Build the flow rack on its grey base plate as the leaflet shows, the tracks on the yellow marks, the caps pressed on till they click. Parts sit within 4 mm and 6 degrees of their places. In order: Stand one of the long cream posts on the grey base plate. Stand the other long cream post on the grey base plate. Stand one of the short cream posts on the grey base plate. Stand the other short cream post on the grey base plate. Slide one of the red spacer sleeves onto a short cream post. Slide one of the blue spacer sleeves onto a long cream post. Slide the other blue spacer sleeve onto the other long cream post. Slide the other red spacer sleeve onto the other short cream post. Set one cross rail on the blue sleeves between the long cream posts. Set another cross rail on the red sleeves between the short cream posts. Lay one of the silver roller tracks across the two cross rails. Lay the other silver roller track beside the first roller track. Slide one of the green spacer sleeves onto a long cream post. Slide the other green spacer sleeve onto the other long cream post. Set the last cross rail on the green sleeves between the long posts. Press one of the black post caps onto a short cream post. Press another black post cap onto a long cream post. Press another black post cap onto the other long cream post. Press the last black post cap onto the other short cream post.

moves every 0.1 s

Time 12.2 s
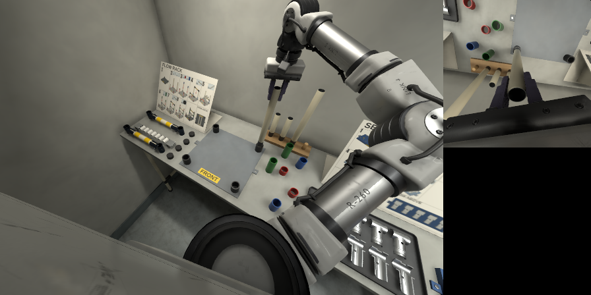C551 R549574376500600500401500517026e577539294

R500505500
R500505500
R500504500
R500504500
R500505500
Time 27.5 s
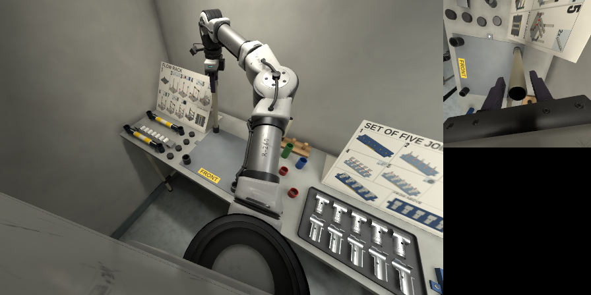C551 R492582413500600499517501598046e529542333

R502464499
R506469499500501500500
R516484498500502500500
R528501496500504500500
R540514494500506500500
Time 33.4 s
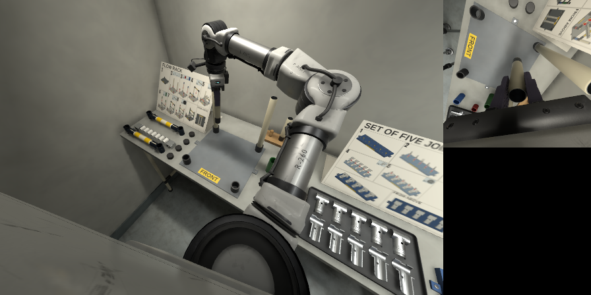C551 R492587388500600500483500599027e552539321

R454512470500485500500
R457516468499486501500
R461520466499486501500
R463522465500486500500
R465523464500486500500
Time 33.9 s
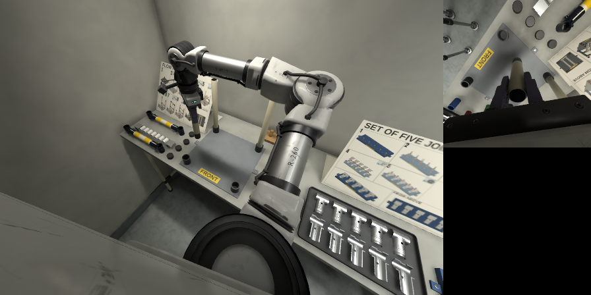C551 R470597371501600500458500591027e547542325

R467524465499487500500
R471524468499488500500
R481524478500492500500
R490523488500496501500
R496515496500498501500
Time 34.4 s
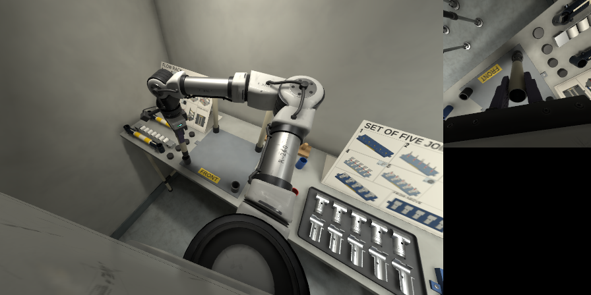C551 R458610357501600500442500582027e543546329

hold
hold
hold
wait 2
R500502500
R500504500
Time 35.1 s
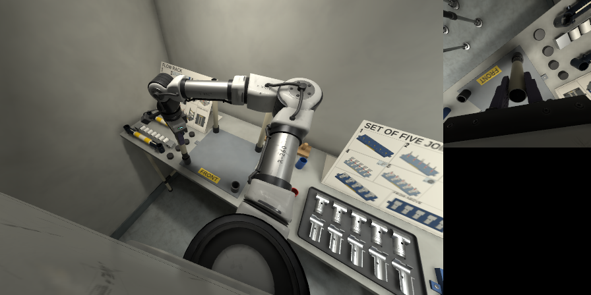C551 R457611357500600500442500581027e543547329

R500505500
R500505501
R500505501
R500505500
R500505500
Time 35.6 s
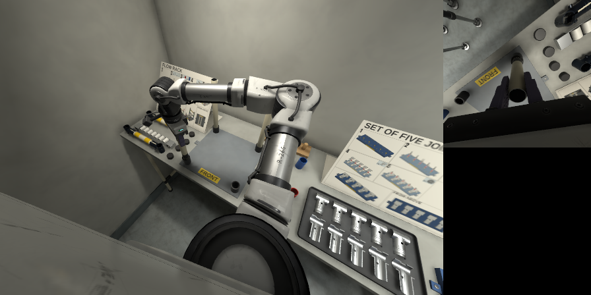C551 R457614357500600500442500581027e543549330

R500506500
R500506500
R500505499
R500504500
R500505500
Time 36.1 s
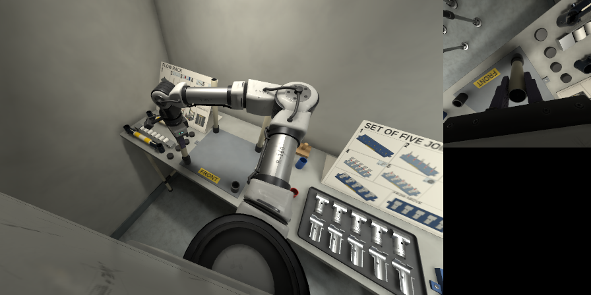C551 R457617357500600500442500581027e543550330

R500505500
R500505500
R500505500
R500505500
R500505500
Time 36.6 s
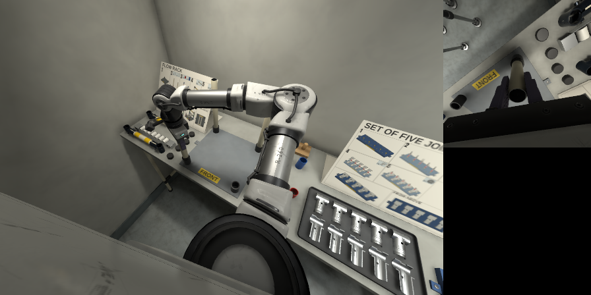C551 R457620357500600500442500581027e543551331

R500505500
R500505500
R500505500
R500505500
R500505500
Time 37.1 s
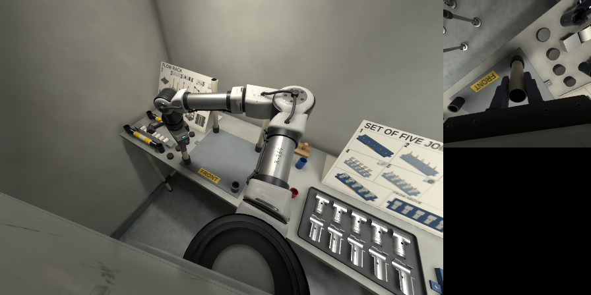C551 R457623357500600500442500581027e543553331

R500505500
R500505500
hold
R500500500
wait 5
R500500500500500500519
hold
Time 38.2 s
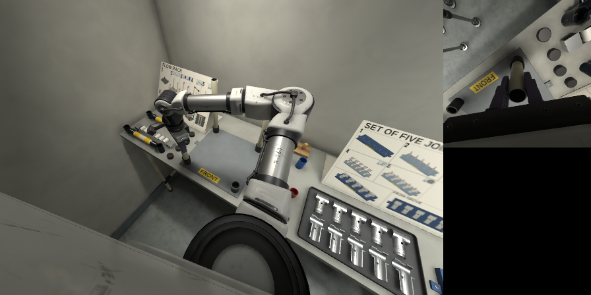C551 R457624357500600500442500581027e542553331

hold
hold
hold
hold
hold
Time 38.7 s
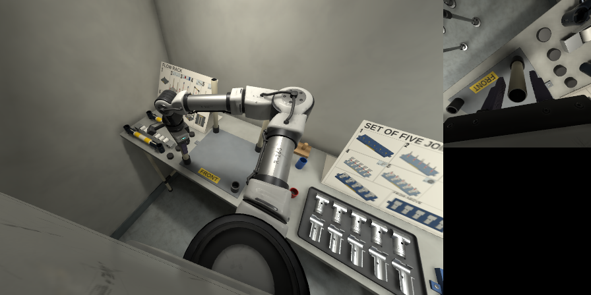C551 R457624357500600500442500581046e542553331

hold
hold
hold
R500485500
R501471500
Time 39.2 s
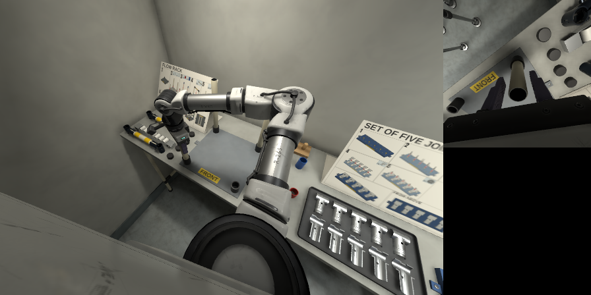C551 R457622357500600500442500581046e543552331

R503463501
R506466503
R516476510
R528487518
R538495524
